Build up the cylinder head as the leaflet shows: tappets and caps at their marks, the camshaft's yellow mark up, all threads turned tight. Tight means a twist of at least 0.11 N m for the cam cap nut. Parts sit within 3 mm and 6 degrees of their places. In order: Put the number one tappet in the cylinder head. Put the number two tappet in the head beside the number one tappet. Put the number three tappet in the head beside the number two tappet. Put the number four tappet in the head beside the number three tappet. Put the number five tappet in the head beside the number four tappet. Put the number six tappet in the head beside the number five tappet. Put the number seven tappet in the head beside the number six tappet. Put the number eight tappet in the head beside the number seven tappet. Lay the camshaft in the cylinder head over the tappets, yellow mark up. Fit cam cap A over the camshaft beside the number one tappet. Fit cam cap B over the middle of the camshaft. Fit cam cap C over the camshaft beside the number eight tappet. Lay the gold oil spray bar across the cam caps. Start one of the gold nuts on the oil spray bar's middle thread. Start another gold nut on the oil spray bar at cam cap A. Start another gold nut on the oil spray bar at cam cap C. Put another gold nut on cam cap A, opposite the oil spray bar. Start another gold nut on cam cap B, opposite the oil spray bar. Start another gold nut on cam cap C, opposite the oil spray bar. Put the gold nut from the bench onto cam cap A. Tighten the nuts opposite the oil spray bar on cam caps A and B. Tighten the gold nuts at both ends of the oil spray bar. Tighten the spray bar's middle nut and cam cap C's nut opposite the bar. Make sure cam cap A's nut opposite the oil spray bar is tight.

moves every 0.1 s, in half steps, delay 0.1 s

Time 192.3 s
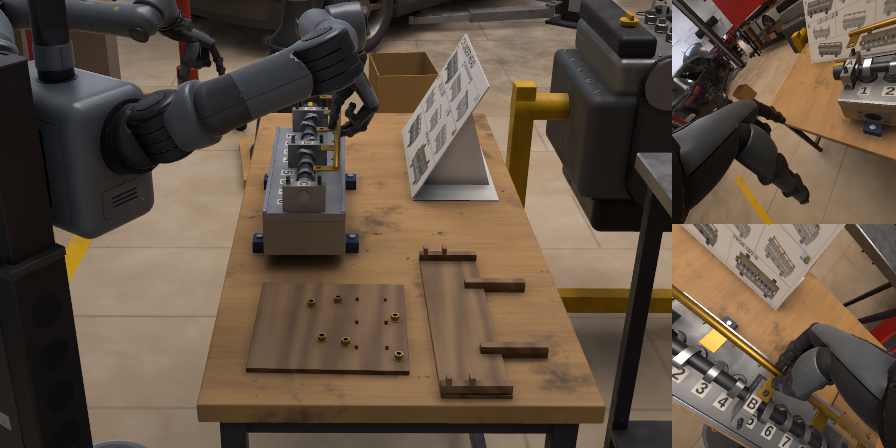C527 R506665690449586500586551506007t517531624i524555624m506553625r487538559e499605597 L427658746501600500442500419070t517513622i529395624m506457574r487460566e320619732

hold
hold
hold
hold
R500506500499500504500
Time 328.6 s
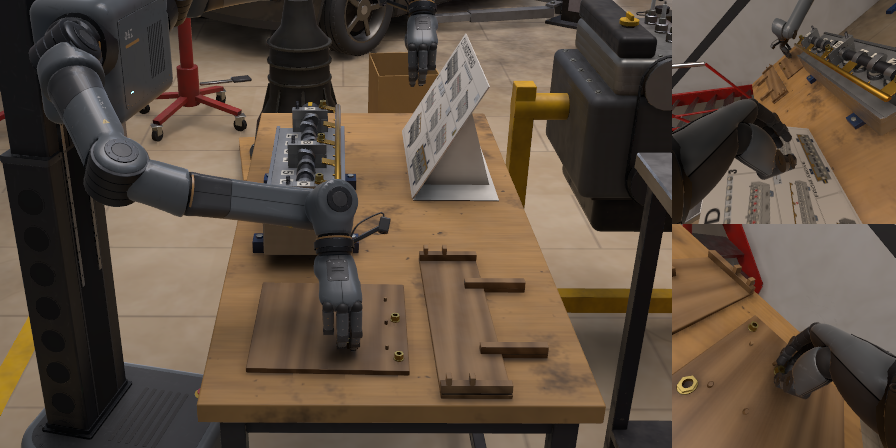C527 R507710563500600500507500400007t517538622i525565624m506557623r487540566e414647586 L547658748501600500497501600020t517471623i525435625m506435624r487460567e466615799

R505450503502492500500t500503500m500498500r500500498
R515426513504480501500t500505499i500497500r500500497
R523414530509466502500t501506498m500498499e496460480
R522410557511454504500t501507498i500495499m500497499r500500497e494456479 L500500498
R517416580514446507500t501507498i500494499r500501498e492462483
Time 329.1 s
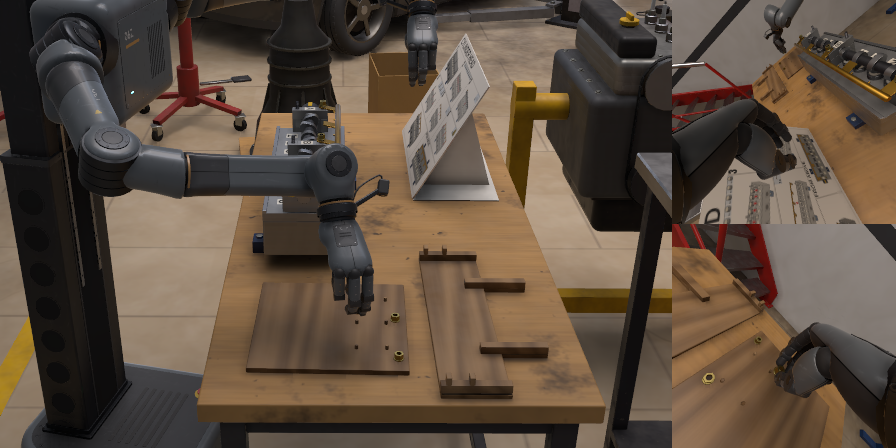C527 R511691571498600505531505405003t517540622i525564625m506554623r487540562e412638582 L547658748501600500497501600020t517471623i525435625m506435624r487460567e466615799

R512426600514440509500t501507498i499493498m500497499r500501498e500470490
R508436611512436510500t502509497i499492497e505474495
R503448616511432512500t502510496i499491497
R500456618511428514500t503511496i499491497m500498499
R498464619509426514500t503512496
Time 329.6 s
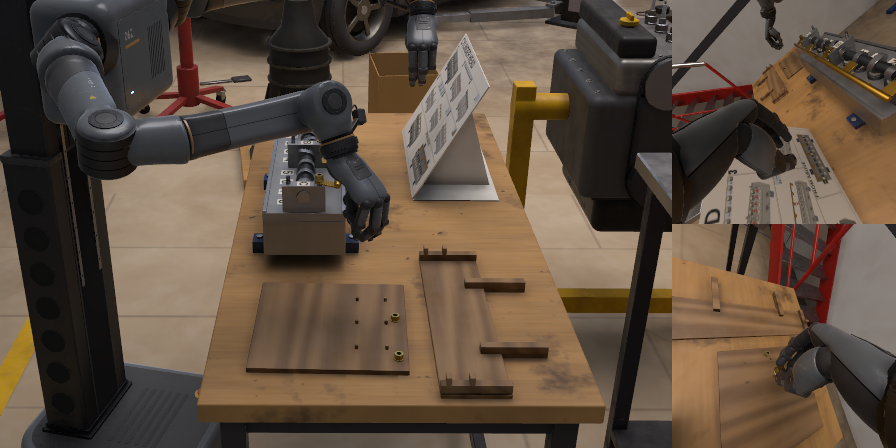C527 R512675601482598510579520442000t516541622i525563624m506552622r487541560e415632581 L547658748501600500497501600020t517471623i525435625m506435624r487460567e466615799

R496468619507426513500i499490497m500498499
R492472620502424512500t503513495i499489497m500498499r500501499
R490474620500424510500t503514495m500496499
R490478619500424508500t504514494i499487496m500495498r500501498e544490528
R488482619499424504500t504512496i499488497m500496499 L500498502
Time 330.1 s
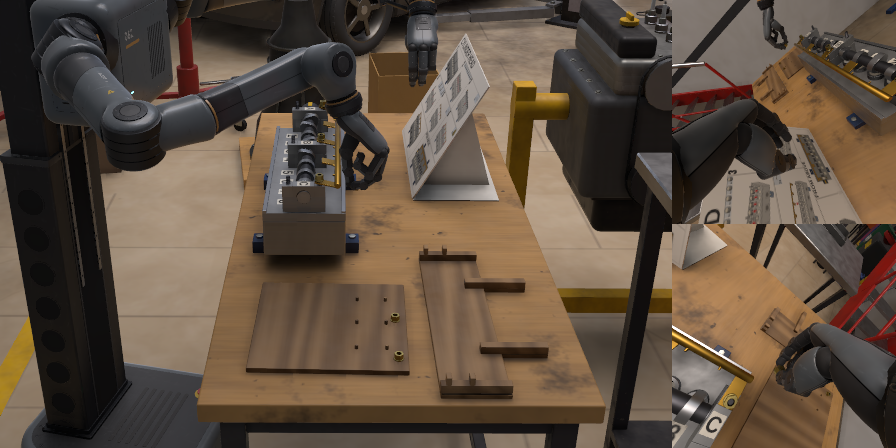C527 R510667633470595493595531508000t516542622i525564625m506550622r487542558e425630587 L547658748501600500497500600020t517471623i525435625m506435624r487460567e466615799

R485484615500424502500
R481486614500424500500t503509497i499489497m500499500r500500499
R481484614501426496500t503508497i499491497 L500500498
R479486615503426495500t503506498i499492497m500501500
R476490613505424495500t503504499i499493498
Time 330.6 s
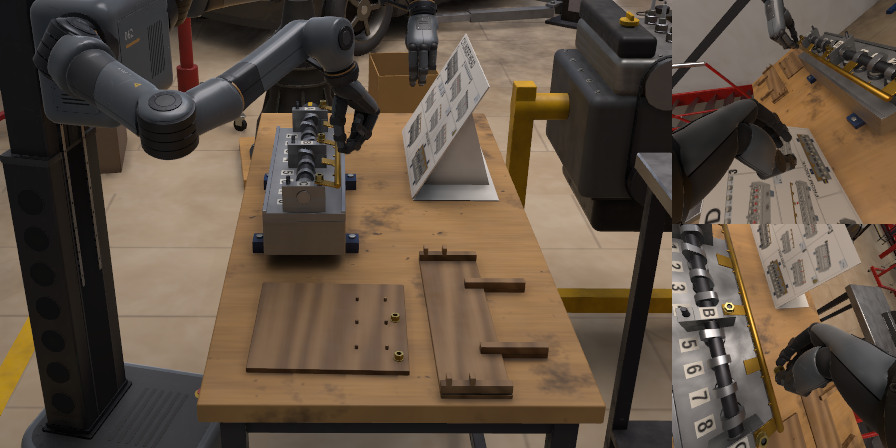C527 R506663664484595474567530568000t516540622i525563625m506549622r486542557e437630597 L548658748501600500497501600020t517471623i525435625m506435624r487460567e466615799

R476490613509424492500t502504499m500502501
R474492614513426493500
R473494616515426495500i499494498
R471494618518426496500
R472494620518426498500i500495499 L498500502
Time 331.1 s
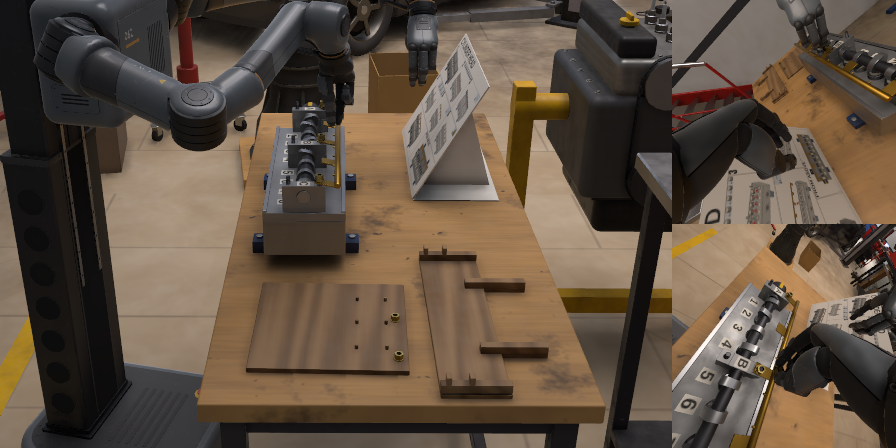C527 R500661696506598482506518598002t517539623i525563625m506551623r486542557e447632613 L548658748501600500497500600020t517471623i525435625m506435624r487460567e466615799

R469498619518430500500t502504499
R465500617519434502500
R464504614517440505500t501504499
R463506606515446505500t501503499m500501500r500500501
R461508590513456505500i500496498 L500500498
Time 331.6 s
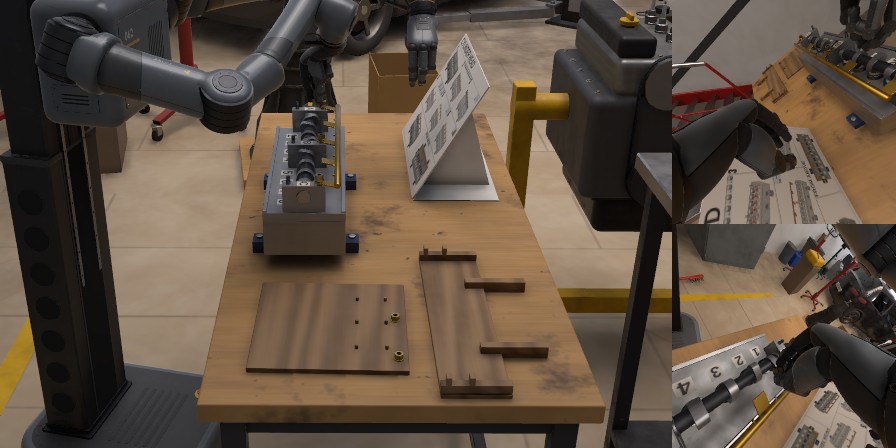C527 R491662729508600502448502585002t517538623i525563625m506551623r486542557e454633638 L547658748501600500497500600020t517471623i525435625m506435624r487460567e466615799

R464508571511466504500t501502500i500496499m500502501r500499502
R465510546507474503500t501503499 L500498498
R468510525505482503500t501507498i500495499m500499500r500500501
R480506510t501506498r500501499e501500506
hold
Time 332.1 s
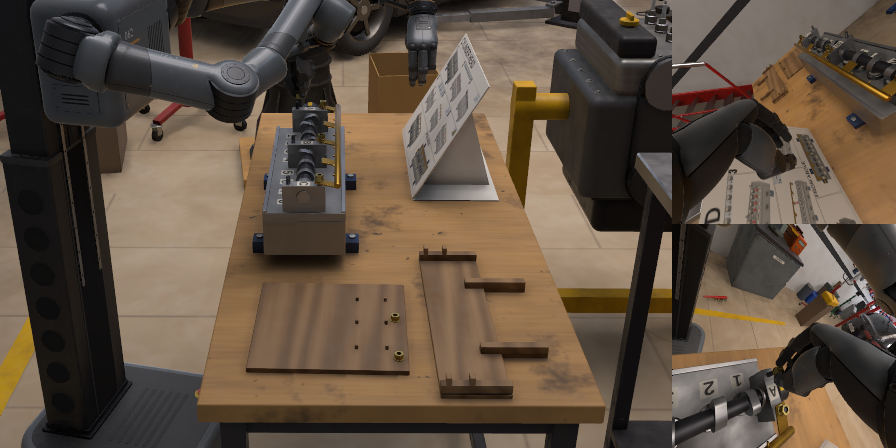C527 R482665741503600509430495572002t517538623i525563625m506551623r487542559e454634648 L547658748501600499497501600020t517471623i525435625m506435624r487460567e466615799

Rt501504499
R500500500
Rt501503499m500501500r500499501
Ri500496499r500499502
R498504502500498500500t501502500m500501501
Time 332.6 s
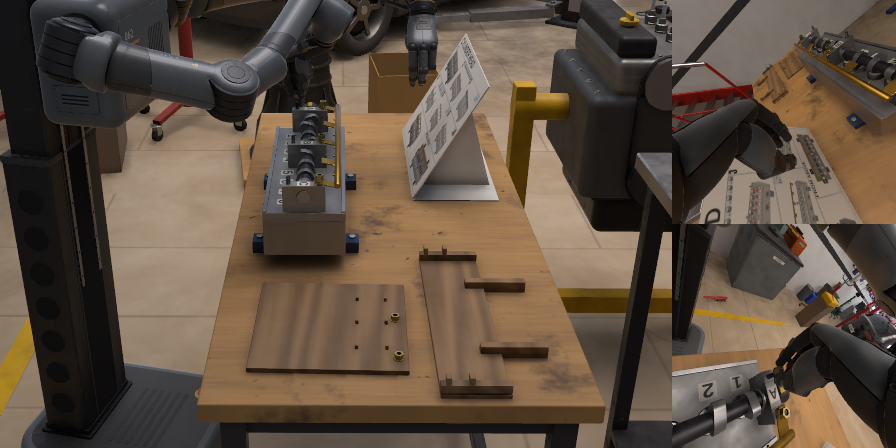C527 R482665741503599510431495572002t517538623i525563625m506551623r487542559e455634648 L548658748501600499497501600020t517471623i525435625m506435624r487460567e466615799

R499512506t501503499r500500502
R502516508500498500500t502504499r500500501
R501514504t501503499
R500512500i500497499
R500514498t501502500r500499501 L500500500
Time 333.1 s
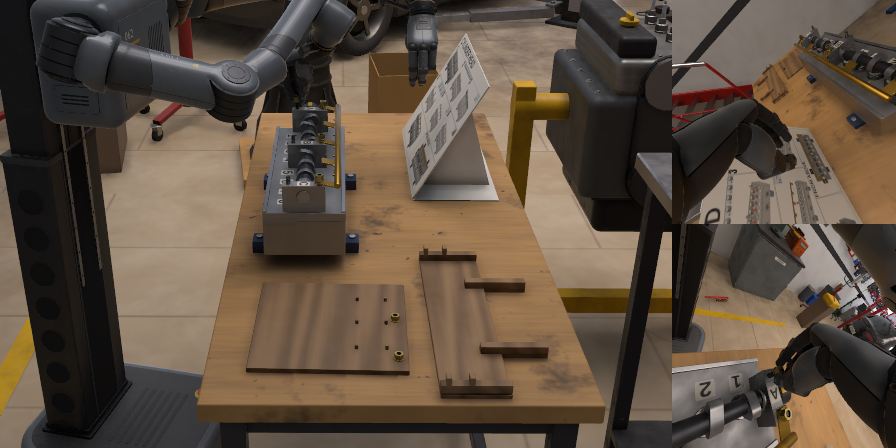C527 R482668743503599510430495571003t517538623i525563625m506552624r487542560e454635650 L547658748501600499497501600020t517471623i525435625m506435624r487460567e466615799

R500514498t501501500m500501500r500499502
Rt501502500
hold
hold
R500500498 L500498498
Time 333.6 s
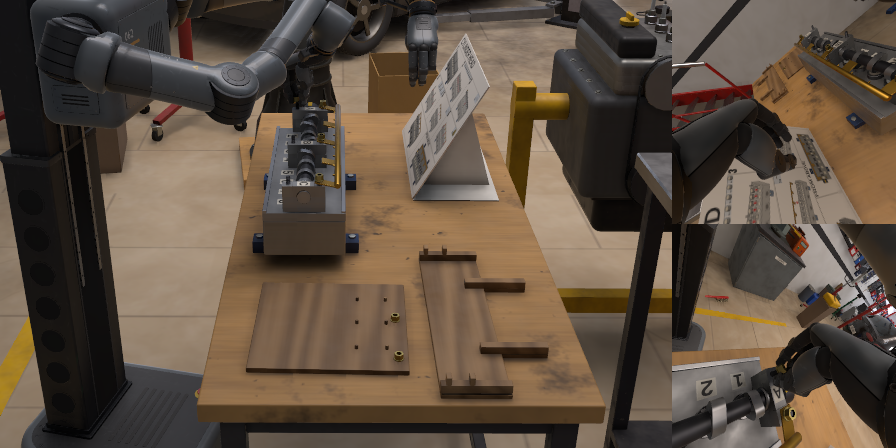C527 R482670743503600510430495571005t517536624i525563625m506553624r487541562e454636650 L548658748501600499497501600020t517471623i525435625m506435624r487460567e466615799

R497500496t501503499i500497499
R494504493m500501500r500500501
R492508491500504500500
R495508495500508500500t501504499i500498500m500499500
R497504496500520500500t501505499m500497499
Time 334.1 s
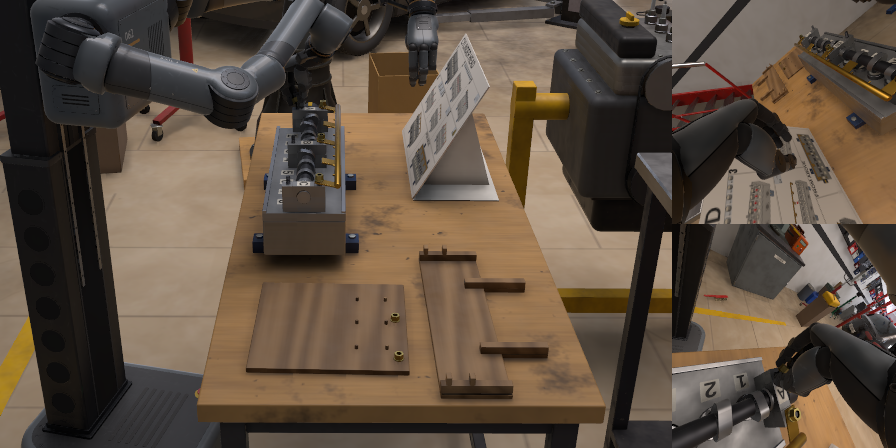C527 R482671742504599510432495573005t517537624i525561624m506555625r487541563e454637647 L548658748501600499497501600020t517471623i525435625m506435624r487460567e466615799

R495502497500540500500t501507498i500498500m500495498r500500498
R496502499500560500500m500497498
R494500499500576500500t501505499m500497499r500500497
R494500499500582500500t500498500i499494500m500503500r500500505
R494500501502580502500m500504500
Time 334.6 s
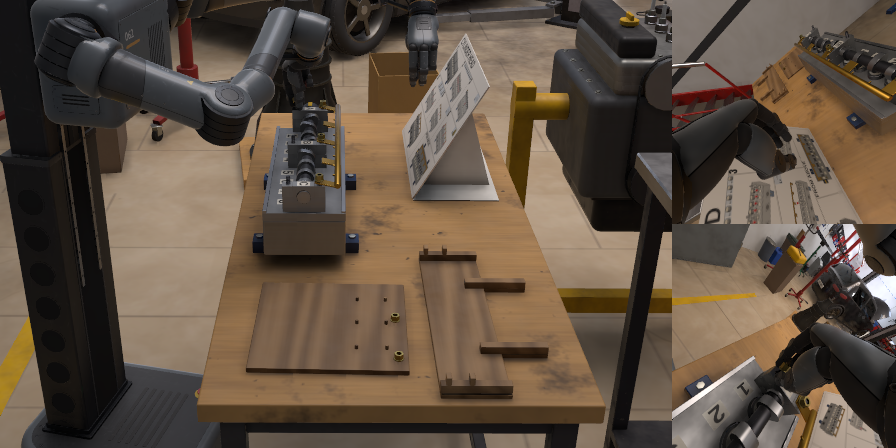C527 R482671741509599505482496598003t517538623i525561625m506555625r487540562e451642635 L548658748501600499497501600020t517471623i525435625m506435624r487460567e466615799

R495500505502578500500t500497500i499493499r500500505 L498500500
R497500505500578500500
R499500504500582500500t501500500m500499500 L500500502
R499500504500586500500t500501500i500501500m500499500
R499500504500594498500t500501500
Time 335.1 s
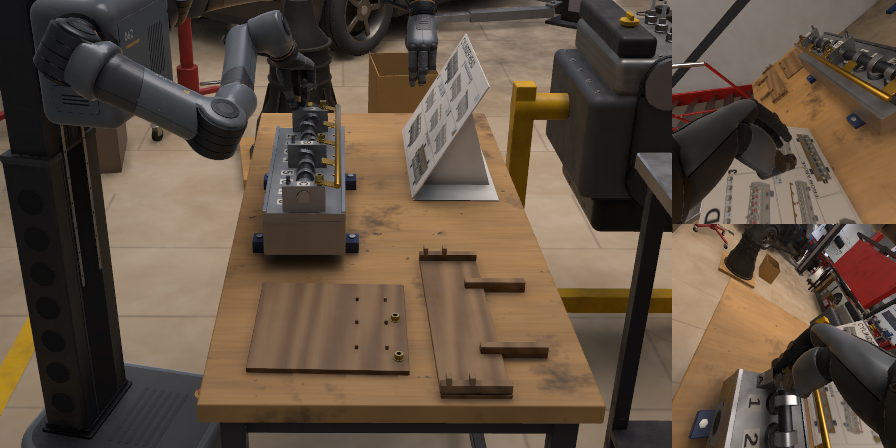C527 R481671742510599499549496587004t517536623i524554624m506557624r487540566e449646634 L548658748501600500497501600020t517471623i525435625m506435624r487460567e466615799

R499498504500602498500i500502500
R501498506500608500500e506488587
R501502506498610500500i500501500e524438589
R501498504498588498500e527422570
R502492500498544498500e516446536
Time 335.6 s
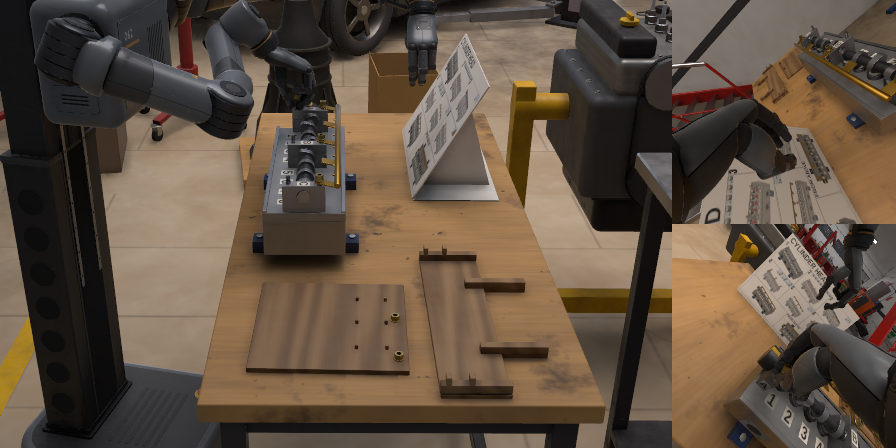C527 R481671743506599491600495504004t517536623i524557624m506557624r487540567e452640656 L548658748501600499497501600020t517471623i525435625m506435624r487460567e466615799

R502490498e508474509 L499498496
R499494496e504490499
hold
hold
L500502502
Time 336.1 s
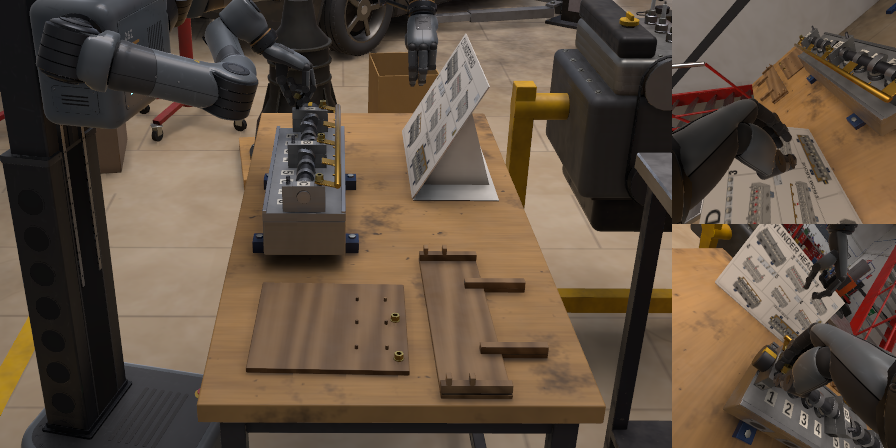C527 R481670742505599490600495499004t517536623i524557624m506557624r487540567e453637657 L547658748501600500497500600020t517471623i525435625m506435624r487460567e466615799

hold
L500500500
Rt500497500i500504500m500503500
Rt500492500i501509500m500508500
Rt500492500m500508500
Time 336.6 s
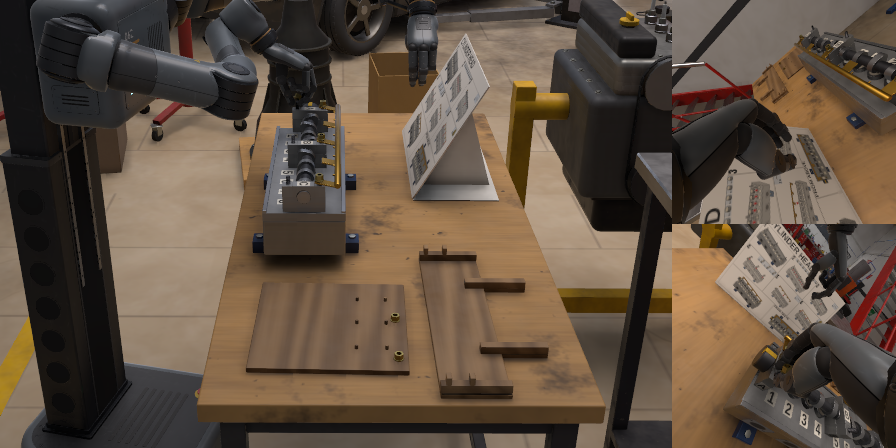C527 R481670742505599490600495499010t517534623i525560624m506560624r487540567e453637657 L548658748501600500497501600020t517471623i525435625m506435624r487460567e466615799

hold
hold
hold
hold
hold
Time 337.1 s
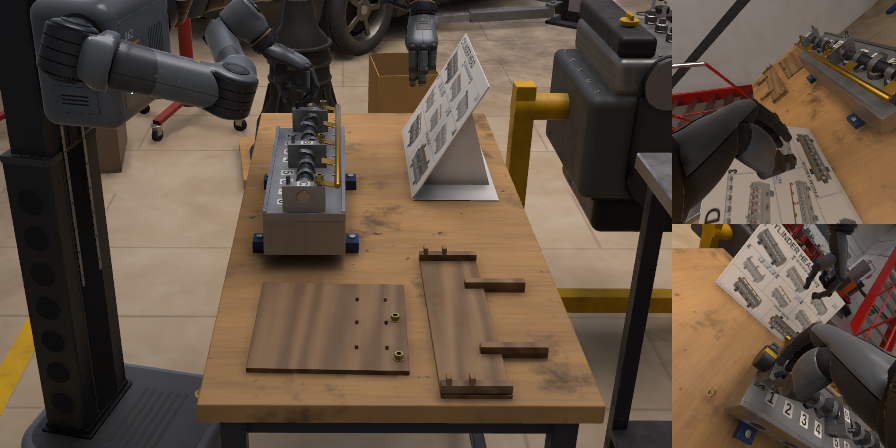C527 R481670742505599490600495499021t517528623i525566624m506565624r487540567e453637657 L548658748501600499497501600020t517471623i525435625m506435624r487460567e466615799

R500496500
R501478494e507478494
R505460483500502500500e515456483
R514462450500506500500e520442451
R525476415500508500500e520432418
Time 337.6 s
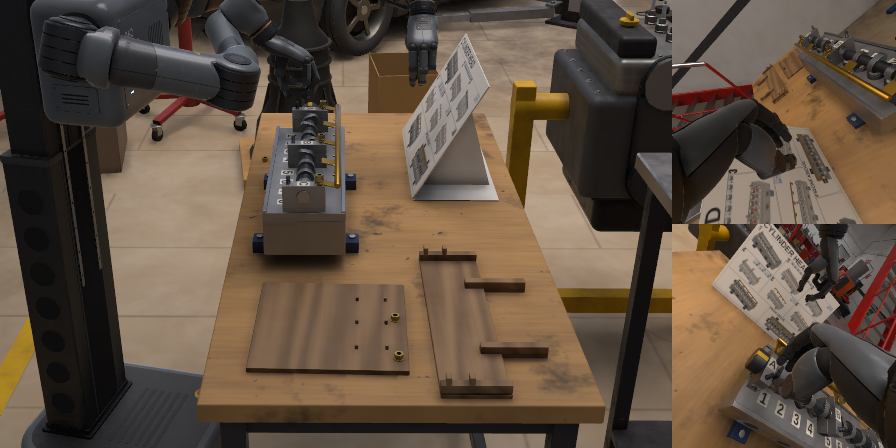C527 R482663738505599490600494497021t517528623i525566624m506565624r487540567e456629652 L547658748501600499497501600020t517471623i525435625m506435624r487460567e466615799

R534484389500510502500e511432394
R536488378502512502500e497454386
R536492376502514502500
R536496376500516502500
R538498378500516502500
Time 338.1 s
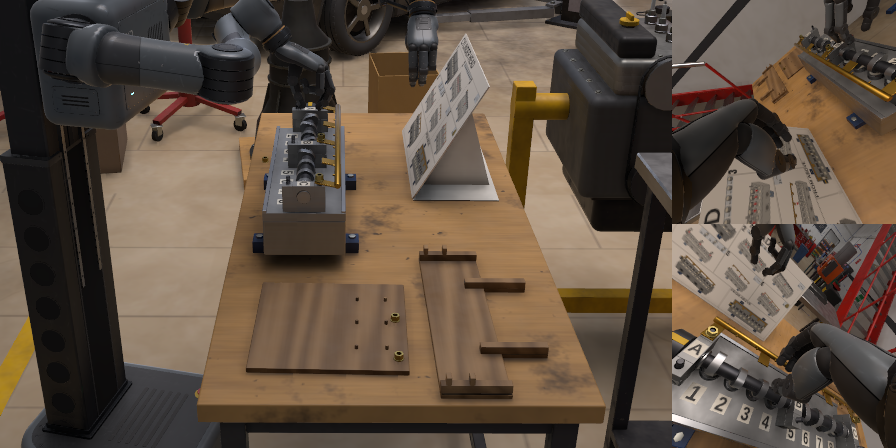C527 R492660705504600492599495485021t517528623i525566624m506566624r487540567e453620622 L548658748501600499497501600020t517471623i525435625m506435624r487460567e466615799

R539500380500516502500e461498410
R538502378500518502500e453498412
R538504378502518500500e448496417
R538508378502518500500 L498500500
R538508378502520500500
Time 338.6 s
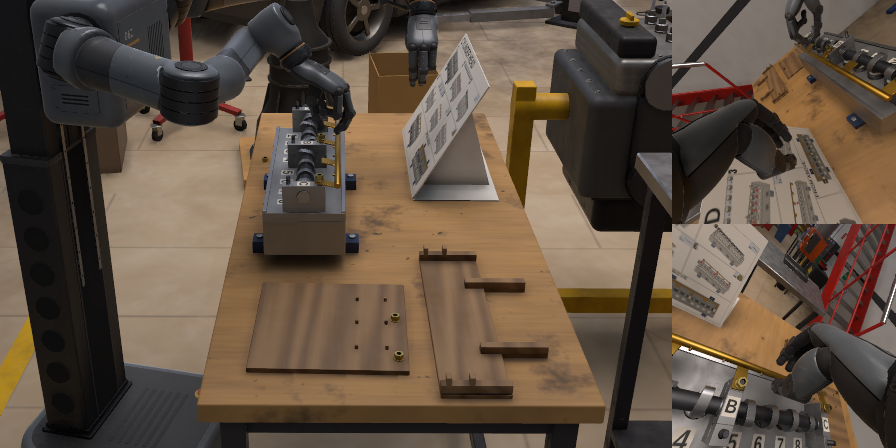C527 R502661672502600494595496470021t517528623i525566624m506566624r487540567e440620598 L547658748501600499497501600020t517471623i525435625m506435624r487460567e466615799

R538510378502520500500
R538512378500518502500
R536516378502518502500
R536518378502520500500
R536522378502520500500 L500500498
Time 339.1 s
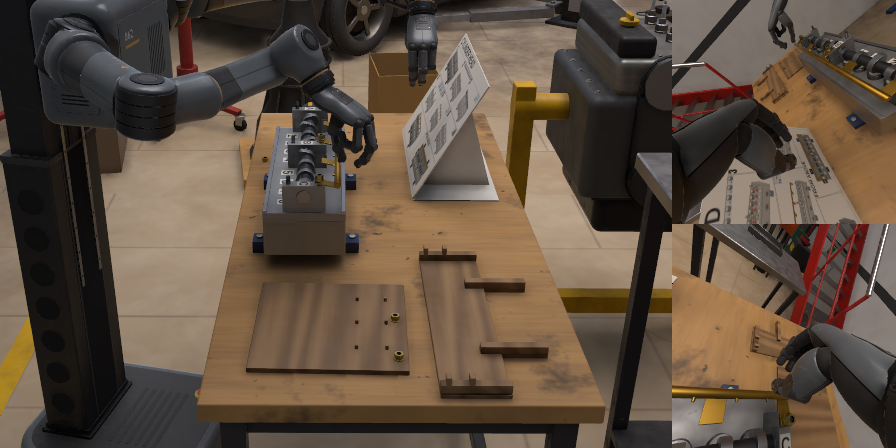C527 R512665638500600496588498453021t517528623i525566624m506566624r487540567e426620585 L547658748501600499497501600020t517471623i525435625m506435624r487460567e466615799

R537526380502518500500
R537532380502518498500
R537536382502518498500
R533544385502516500500e486506493
R532552389502514500500
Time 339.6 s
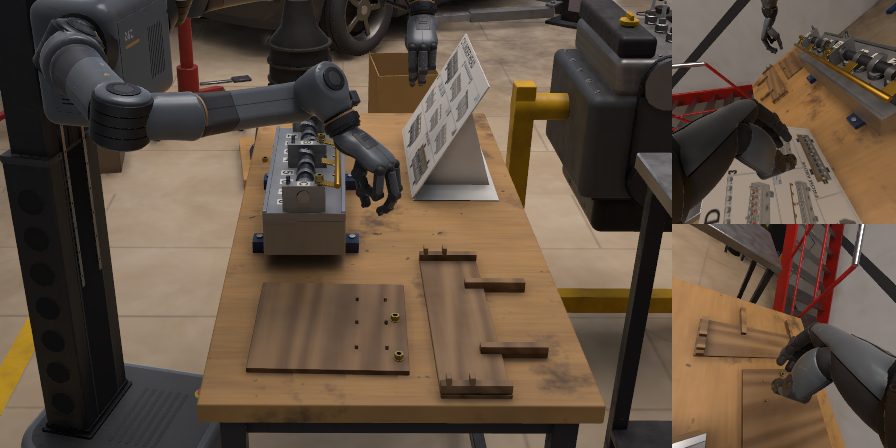C527 R522674605499600498579500439021t517528623i525566624m506566624r487540567e419622581 L547658748501600499497501600020t517471623i525435625m506435624r487460567e466615799

R530562400500514498500
R527572415500514498500 L500500502
R522574436500510498500
R514572460502508498500
R506562480
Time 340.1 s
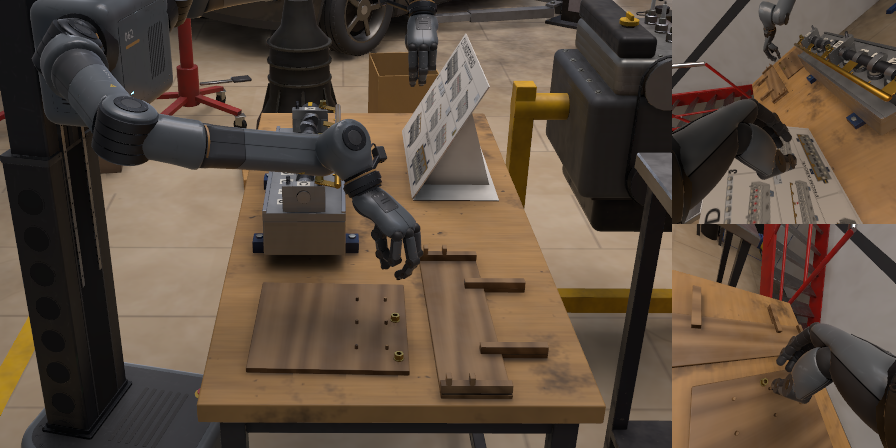C527 R528693584500600500572500430021t517528623i525566624m506566624r487540567e421630584 L548658748501600500497500600020t517471623i525435625m506435624r487460567e466615799

R502548491500504500500e508516511
R502528498
hold
hold
R498498500 L500498498
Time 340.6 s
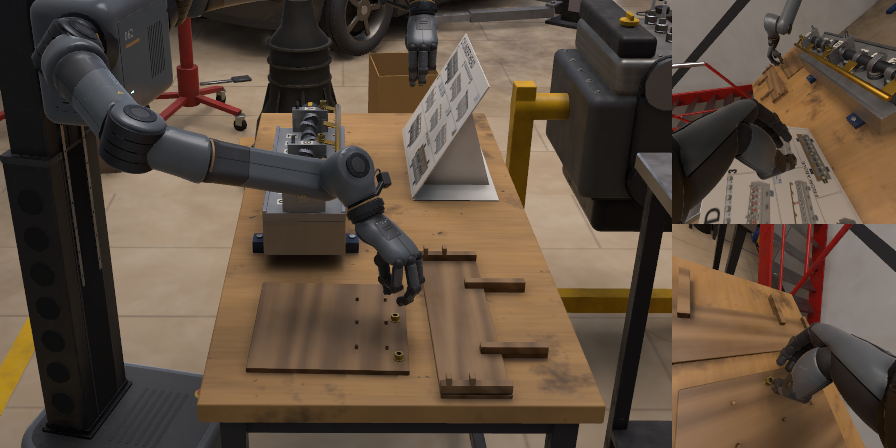C527 R528699582500600500571500429021t517528623i525566624m506566624r487540567e422632585 L548658748501600500497501600020t517471623i525435625m506435624r487460567e466615799

R498502500500496498500
R498514500500482498500
R496526499500468498500
R498534498500476498500
R498536498500490500500
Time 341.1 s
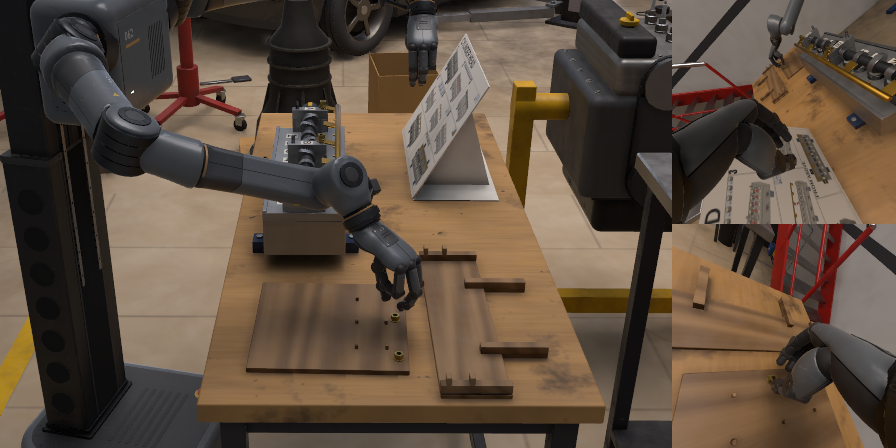C527 R528704582501600499581499442021t517528623i525566624m506566624r487540567e419634584 L547658748501600499497501600020t517471623i525435625m506435624r487460567e466615799

R500530500500498500500
R502524502 L500500502
L498500502
hold
hold
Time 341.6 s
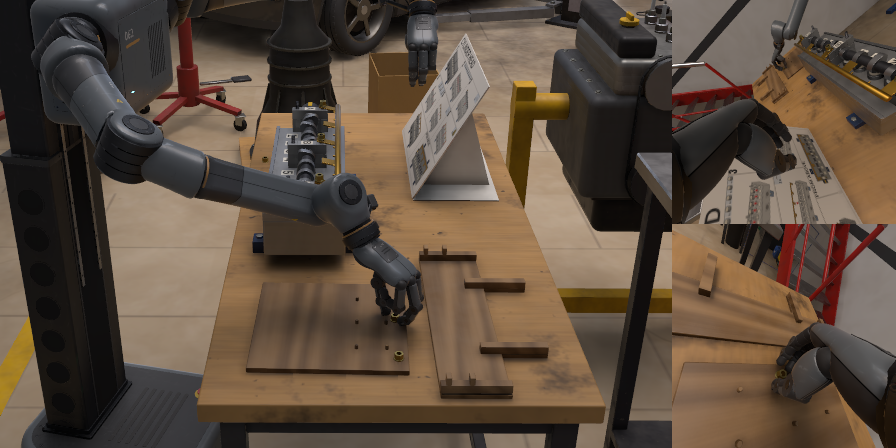C527 R528709582501600499582499442021t517528623i525566624m506566624r487540567e420636585 L547658748501600500497501600020t517471623i525435625m506435624r487460567e466615799

R498500500 L500500500
R498500498t500503500i500498500m500498500
R500502498t500505500i500496500m500495500
hold
R500502500t500504500i500496500m500495500
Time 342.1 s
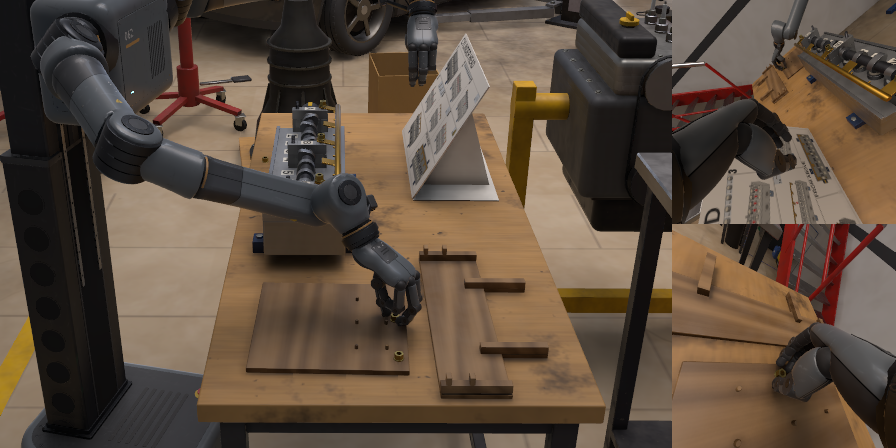C527 R528710582501600499582499442014t516532623i525562624m506562624r487540567e420637585 L547658748501600500497501600020t517471623i525435625m506435624r487460567e466615799

R500502500t500504500i500496500m500495500
Rt500504500i500496500
Rt501506498i500498499m500497498
Rt502517494i499493497m500493496r500500498 L502500498
Rt503525489i499489495m500489494r500500497
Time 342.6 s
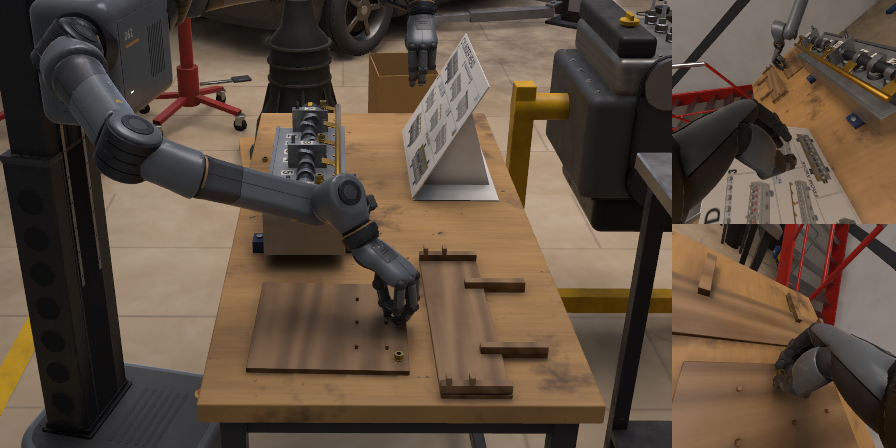C527 R528710582501600499582499442005t517536623i525559624m506557624r487541566e420637585 L547658748501600499497501600020t517471623i525435625m506435624r487460567e466615799

R500502500t503522491
Rt503522490i499488495m500488494r500500497 L498500502
R500488502t503522490r500500497
R500462502500496502500
R496434511501486504500t503520491r500500497e490458482
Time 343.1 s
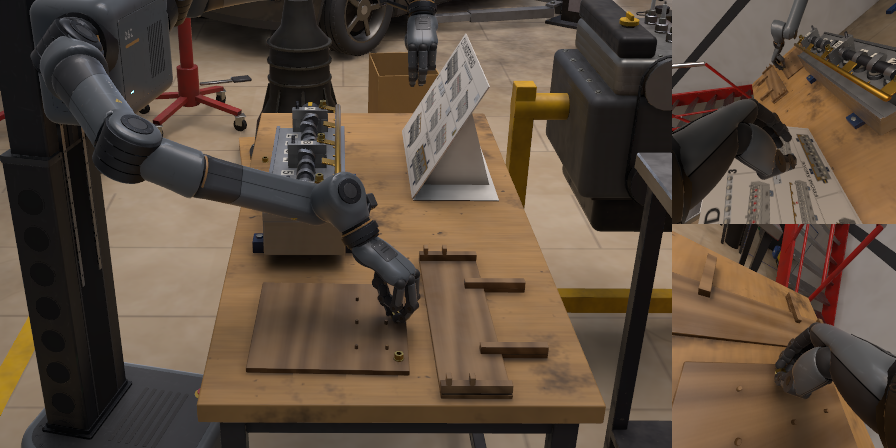C527 R528706582500600499582499443002t517539622i525558624m506558624r487541561e420635585 L548658748501600500497501600020t517471623i525435625m506435624r487460567e466615799

R487416527504472507500t503519492e485444477
R478408550504458511500e483440477 L500498498
R468408572505448515500t502518493i499489496r500501498
R461414590502438518500m500488494r500501498 L500500500
R459420598500432518500t502518493
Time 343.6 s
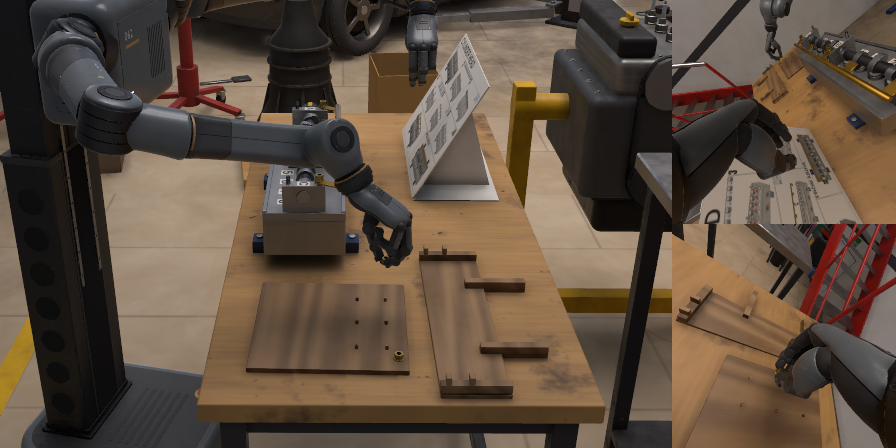C527 R521683598490599499598510481003t516539622i525558624m506558624r487541558e415620579 L548658747501600500497501600020t517471623i525435625m506435624r487460567e466615799

R457428607499428516500t503518493m500489494r500501499 L498500502
R453436610497424513500
R451442610496420509500t502516493i499490496r500501499
R451446610497420507500t502516494e516474509
R449450611498422502500e516478509
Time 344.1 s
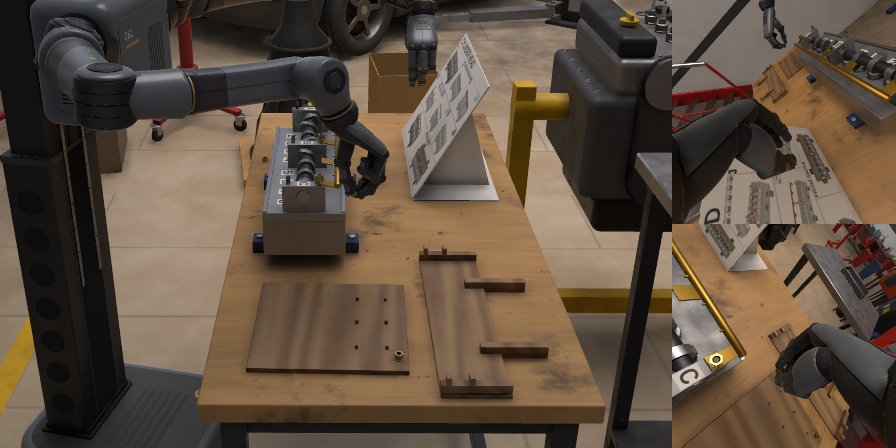C527 R509666626485598485585520548003t516538622i525558624m506557624r486543557e416612580 L547658748501600500497501600020t517471623i525435625m506435624r487460567e466615799

R447456611500420498500e516486509
R445460611505420495500t502517493
R444464614509422494500
R444470614513424493500 L500500498
R444476616517424494500
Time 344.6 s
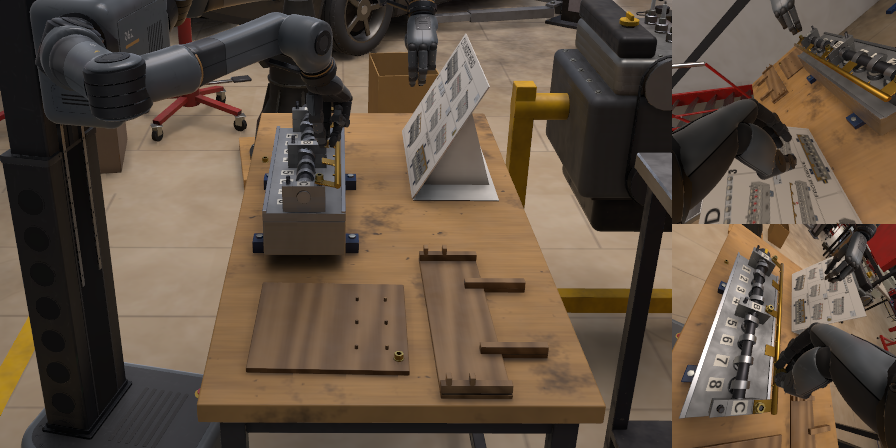C527 R495656657503599484532514594003t516538622i525558623m506557624r486543556e421611582 L547658748501600500497501600020t517471623i525435625m506435624r487460567e466615799

R446486615520428496500
R448496613520436498500e548524535
R454512601518446500500 L500500502
R462530581515456501500
R474542554513468501500
